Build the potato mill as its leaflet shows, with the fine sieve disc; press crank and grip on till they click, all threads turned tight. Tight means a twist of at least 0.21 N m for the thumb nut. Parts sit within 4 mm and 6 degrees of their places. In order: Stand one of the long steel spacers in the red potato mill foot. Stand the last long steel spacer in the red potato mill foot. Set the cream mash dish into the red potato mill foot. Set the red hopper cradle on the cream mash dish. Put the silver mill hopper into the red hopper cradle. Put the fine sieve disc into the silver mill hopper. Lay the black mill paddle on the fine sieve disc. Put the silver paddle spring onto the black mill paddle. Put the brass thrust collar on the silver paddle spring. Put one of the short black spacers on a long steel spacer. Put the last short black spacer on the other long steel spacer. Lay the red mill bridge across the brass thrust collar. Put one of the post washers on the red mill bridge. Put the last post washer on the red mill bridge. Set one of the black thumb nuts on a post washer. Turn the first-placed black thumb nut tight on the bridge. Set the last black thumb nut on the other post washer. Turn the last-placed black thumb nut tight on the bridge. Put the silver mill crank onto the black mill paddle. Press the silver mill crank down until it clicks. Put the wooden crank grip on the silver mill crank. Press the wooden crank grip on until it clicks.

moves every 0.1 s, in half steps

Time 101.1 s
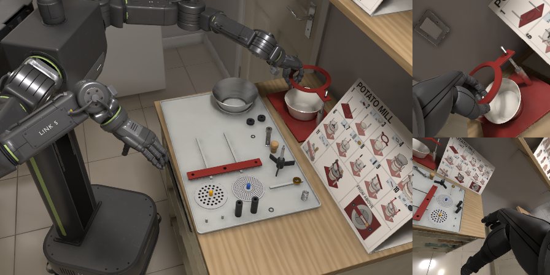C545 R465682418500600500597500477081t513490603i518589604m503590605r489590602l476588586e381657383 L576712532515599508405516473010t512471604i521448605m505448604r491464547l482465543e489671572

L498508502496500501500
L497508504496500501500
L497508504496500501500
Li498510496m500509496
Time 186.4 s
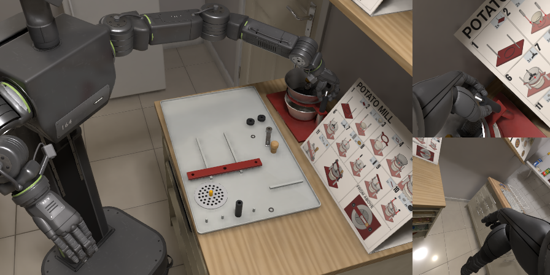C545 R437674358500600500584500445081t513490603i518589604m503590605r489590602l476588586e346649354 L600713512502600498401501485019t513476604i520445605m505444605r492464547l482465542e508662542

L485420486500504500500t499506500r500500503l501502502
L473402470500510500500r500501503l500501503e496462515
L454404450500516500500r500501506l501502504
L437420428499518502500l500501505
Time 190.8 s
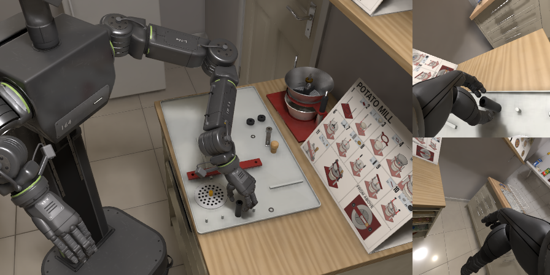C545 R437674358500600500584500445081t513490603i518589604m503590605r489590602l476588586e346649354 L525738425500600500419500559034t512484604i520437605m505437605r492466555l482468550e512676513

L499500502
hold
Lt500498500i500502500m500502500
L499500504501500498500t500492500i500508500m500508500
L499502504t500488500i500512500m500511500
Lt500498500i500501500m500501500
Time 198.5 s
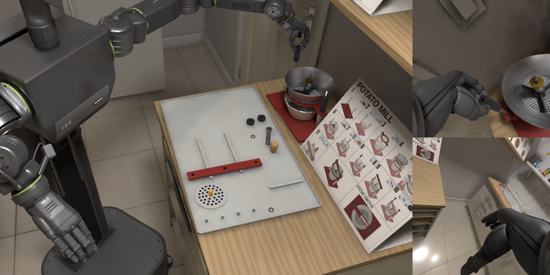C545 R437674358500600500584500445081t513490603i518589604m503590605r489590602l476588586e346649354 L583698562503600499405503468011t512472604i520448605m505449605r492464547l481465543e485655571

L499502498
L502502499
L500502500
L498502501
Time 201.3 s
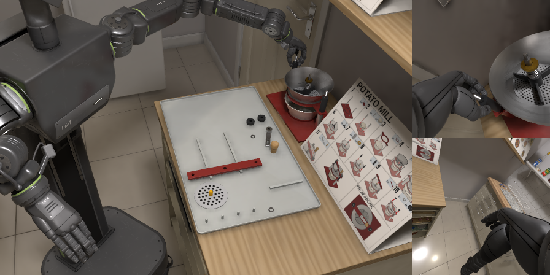C545 R437674358500600500584500445081t513490603i518589604m503590605r489590602l476588586e346649354 L583714562502600500405502468015t512475604i520446605m505448605r492464547l481465543e487657570

L497452497500502500500t500502500i500497500m500497500
L496424486500508500500t500505500i500495500m500494500r500501503l501501502
L492406469500518500500i500496500l500501502
L483414441500526500500t501504500r500502506l500502504
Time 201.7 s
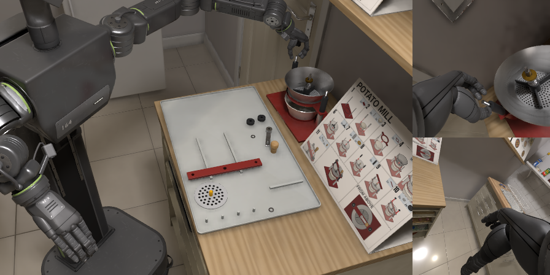C545 R437674358500600500584500445081t513490603i518589604m503590605r489590602l476588586e346649354 L583703560502600500404502472024t512479604i520441605m505442605r492465549l482466544e486655571

L471436417500534500500r500501503
L461468400500538500500m500499500l500500502
L455494394500542500500r500500502l501500501
L450514397499544502500l501500501
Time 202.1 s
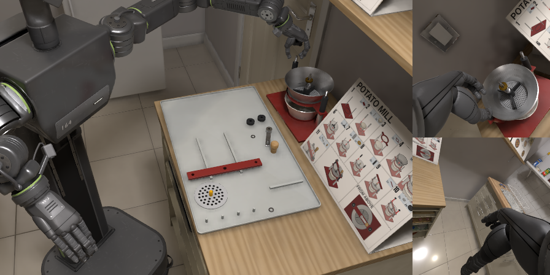C545 R437674358500600500584500445081t513490603i518589604m503590605r489590602l476588586e346649354 L577695543503600500400503495027t513480604i520441605m505441605r492466552l482467547e483654572

L448524403499546502500l500500501
L447532408499544502500r500500502l500500501
L447536413499544502500l500500501
L446538417499544502500l500500501
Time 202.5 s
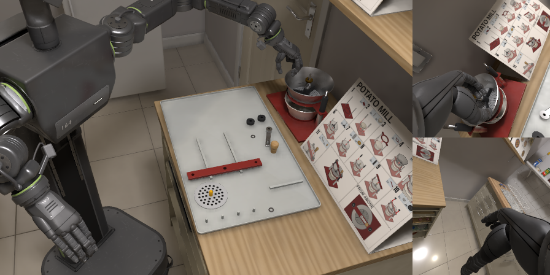C545 R437674358500600500584500445081t513490603i518589604m503590605r489590602l476588586e346649354 L568700527502600500403502522027t513481604i520441605m505440605r492466555l482467549e482654574

L445538420499546502500
L445538422499546502500l500500501
L446540425500544500500
L444540426498544499500
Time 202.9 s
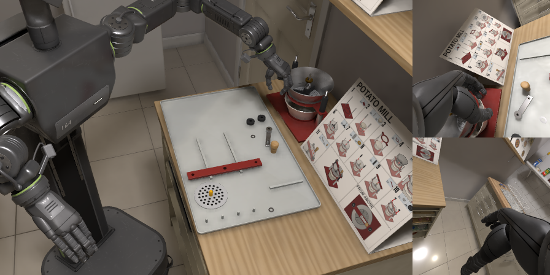C545 R437674358500600500584500445081t513490603i518589604m503590605r489590602l476588586e346649354 L558707512502600500413501549027t513481604i520441605m505440605r492466555l482467550e482654573

L443542428498544501500
L441542428499544502500
L441542428499544502500
L437544427499544502500
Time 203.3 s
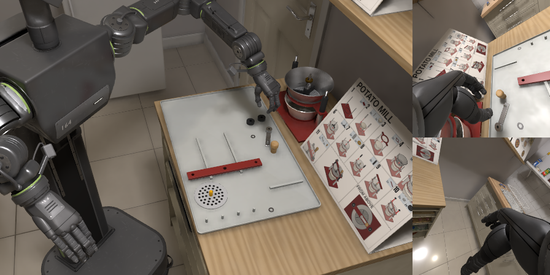C545 R437674358500600500584500445081t513490603i518589604m503590605r489590602l476588586e346649354 L548715499501600500429501571027t513481604i520441605m505440605r492466555l482467550e484656572

L435546426499544502500
L432548423500544500500
L429548420500544500500
L425550419500542500500
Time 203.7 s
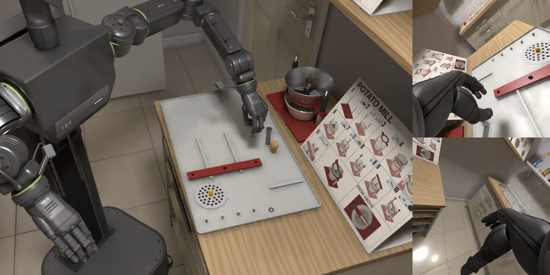C545 R437674358500600500584500445081t513490603i518589604m503590605r489590602l476588586e346649354 L536724485501600500451500587027t513481604i520441605m505440605r492466555l482467550e489659568

L422554420499540502500e540524461
L423554425499534502500
L428550430500528500500
L441544444500518500500
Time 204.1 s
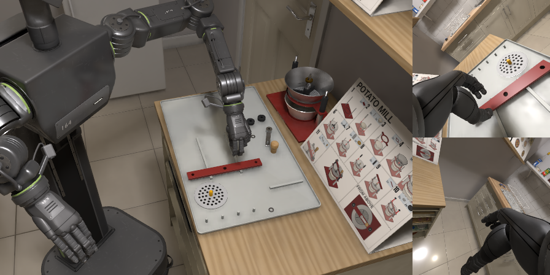C545 R437674358500600500584500445081t513490603i518589604m503590605r489590602l476588586e346649354 L522734472500600500472500596027t513481604i520441605m505440605r492466555l482467550e495664561

L457534461
L476520481
hold
hold
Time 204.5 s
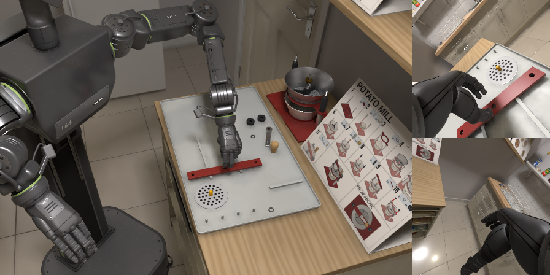C545 R437674358500600500584500445081t513490603i518589604m503590605r489590602l476588586e346649354 L517738466500600500476500597027t513481604i520441605m505440605r492466555l482467550e498667557

hold
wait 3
L501500502
hold
hold
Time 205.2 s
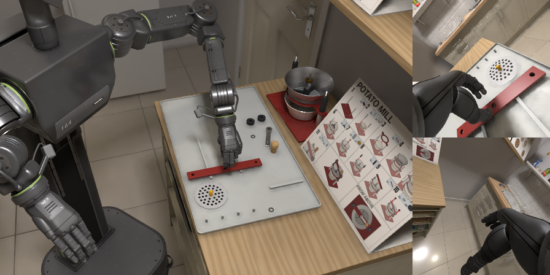C545 R437674358500600500584500445081t513490603i518589604m503590605r489590602l476588586e346649354 L517739467500600500476500597027t513481604i520441605m505440605r492466555l482467550e498667557

hold
L498512501t500503500i500497500m500497500
L496528501t500508500i500492500m500492500
L496540499t500508500
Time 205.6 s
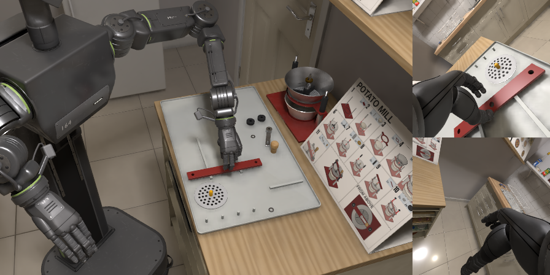C545 R437674358500600500584500445081t513490603i518589604m503590605r489590602l476588586e346649354 L517742467500600500476500597037t513485604i520436605m505436605r492466555l482467550e498668557

L498540499
L500534500
L498524501
L498514501
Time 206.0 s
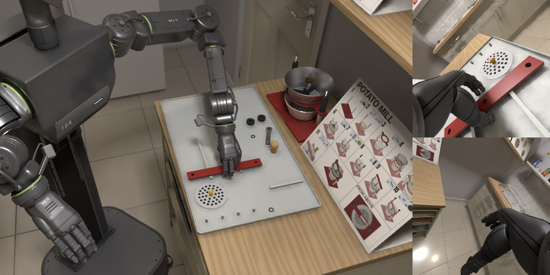C545 R437674358500600500584500445081t513490603i518589604m503590605r489590602l476588586e346649354 L517748467500600500476500597044t513489604i520433605m505433605r492466555l482467550e499671555

hold
hold
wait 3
L500500500t500494500i500506500m500505500
Lt500488500i500511500m500511500
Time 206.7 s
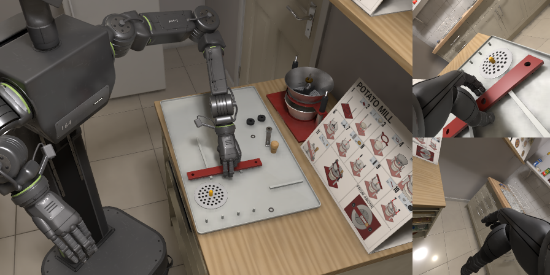C545 R437674358500600500584500445081t513490603i518589604m503590605r489590602l476588586e346649354 L517748466500600500476500597038t513486604i520436605m505435605r492466555l482467550e499671555

Lt500488500i500512500m500511500
L498500501t500497500i500501500m500501500l501500500
Lt501492498i499503499m500502499r500500499l501500499
Lt501484496i499506498m500505498r500500497l501500498
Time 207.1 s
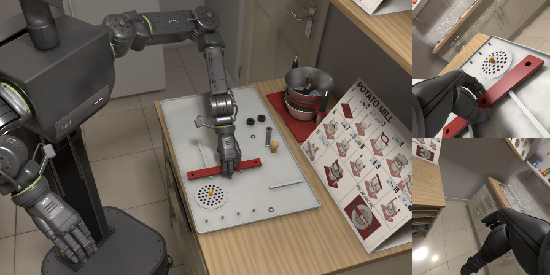C545 R437674358500600500584500445081t513490603i518589604m503590605r489590602l476588586e346649354 L517748467500600500476500597025t513479604i520441605m505441605r492466555l482467549e499671555

Lt502481494i499509497m500508497
Li499509497m500508497l500500498
Lt502482494i499511497m500510497r500500498l500500498
Lr500500498
Lr500500498l500500498
hold
Lr500500498l500499498
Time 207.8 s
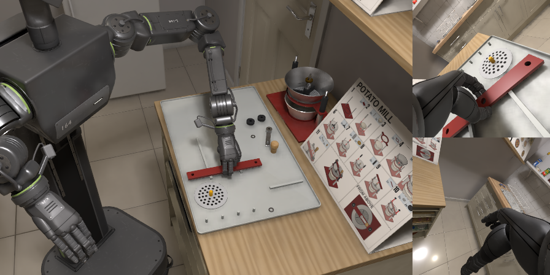C545 R437674358500600500584500445081t513490603i518589604m503590605r489590602l476588586e346649354 L517748467500600500476500597023t513477604i520442605m505442605r492466550l482467545e499671555

L500496500
L499480502
L501458504t501481494r500499498l500499499
L514434516500492500500
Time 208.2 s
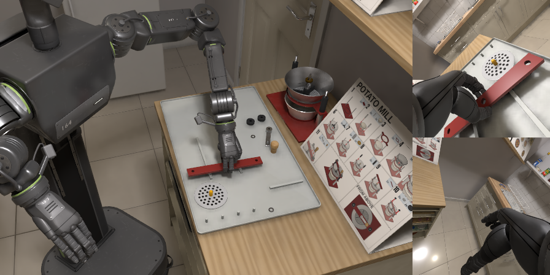C545 R437674358500600500584500445081t513490603i518589604m503590605r489590602l476588586e346649354 L518744467500600500475500597023t513478604i520442605m505442605r492466548l482465544e498670556

L532420534500484500500
L550416551500472500500
L561420563498462499500t502481494i499510498r499499499l500500499
L566430568500456500500
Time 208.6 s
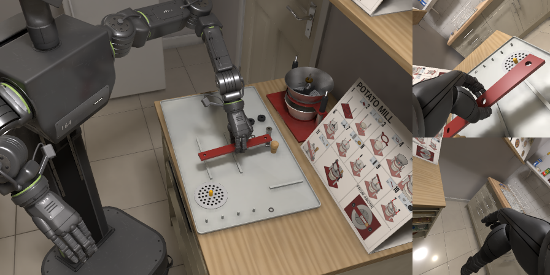C545 R437674358500600500584500445081t513490603i518589604m503590605r489590602l476588586e346649354 L527730476500600500458500591023t512477604i520442605m505442605r492465547l482465543e494663563

L566438568500454500500
L563446563500454500500
L560450560500454500500
L558454560500454500500
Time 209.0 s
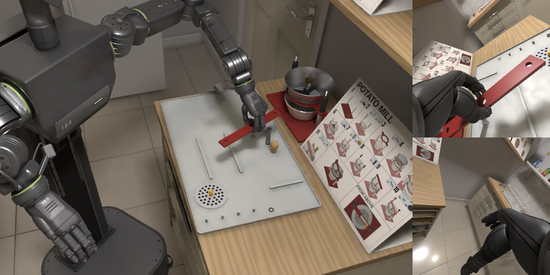C545 R437674358500600500584500445081t513490603i518589604m503590605r489590602l476588586e346649354 L539720487500600500434500575023t512478604i520442605m505442605r491464547l481465542e489659568

L558456560501454498500
L557460557501454498500
L557460557501454498500
L557462557500454500500
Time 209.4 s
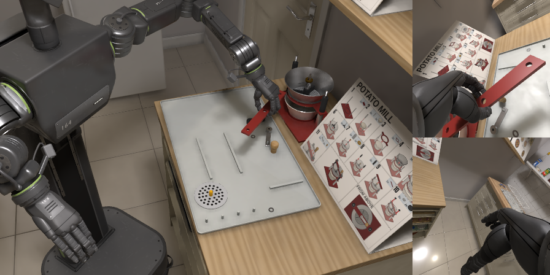C545 R437674358500600500584500445081t513490603i518589604m503590605r489590602l476588586e346649354 L550713498500600500415501553023t512478604i520442605m505442605r491464547l481465542e486657570

L557464557500454500500
L557466557501454498500
L557466557501454498500
L559466558501456498500
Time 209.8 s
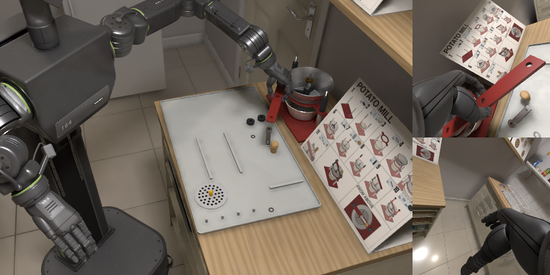C545 R437674358500600500584500445081t513490603i518589604m503590605r489590602l476588586e346649354 L561707508500600499403500526023t512478604i520442605m505442605r491464547l481465542e487656570

L560466560500456500500
L563468563500454500500
L567468566502454499500
L571470572502454499500
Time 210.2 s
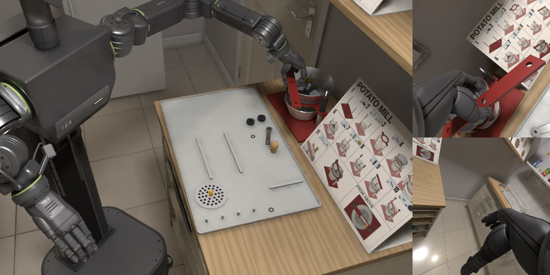C545 R437674358500600500584500445081t513490603i518589604m503590605r489590602l476588586e346649354 L573701519500600499400500498023t512478604i520442605m505442605r491464547l481465542e490657567

L577474575501454498500e533502470
L579482580501456498500t503481494r500499500e539504463
L578494578502462499500e541504457
L560510560502476499500e533506463
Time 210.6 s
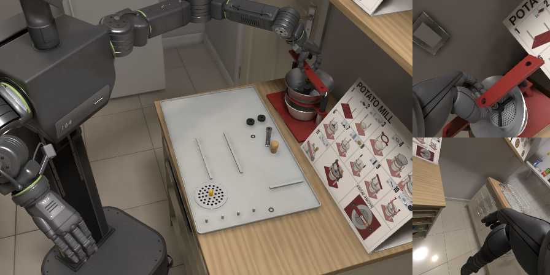C545 R437674358500600500584500445081t513490603i518589604m503590605r489590602l476588586e346649354 L588699533500600499404500472023t513478604i520442605m505442605r491464547l481465542e496658561

L539522540
L517520519
L504510507
L498500501501500498500
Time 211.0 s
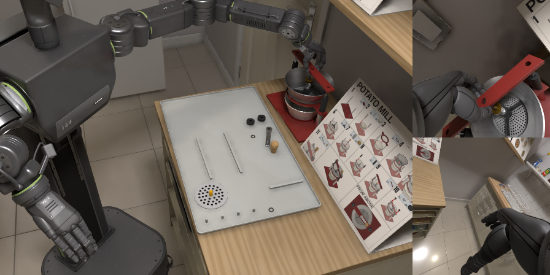C545 R437674358500600500584500445081t513490603i518589604m503590605r489590602l476588586e346649354 L592703537501600500405500469023t513478604i520442605m505442605r491464547l481465542e498658558

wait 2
L498498499
hold
L498498499501500498500
L496500499
